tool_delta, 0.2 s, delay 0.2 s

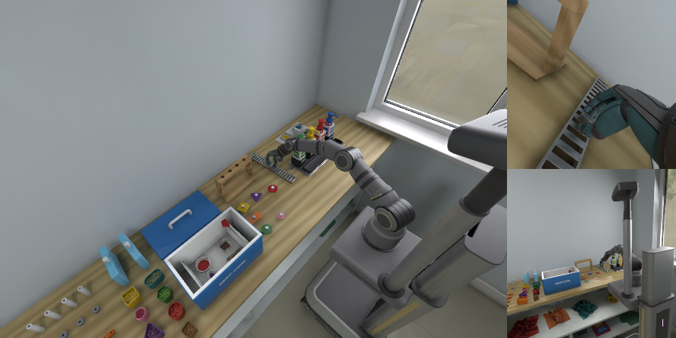R 37 1029 971, -11 99 -11, -73 0 69, 19, tips 13 23 104, 20 55 105, 5 54 105. Base. Camera 1059, -5 74 67, 100 6 0

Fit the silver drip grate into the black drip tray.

R500500500500500500485t500506500i500492500m500491500 B500500500
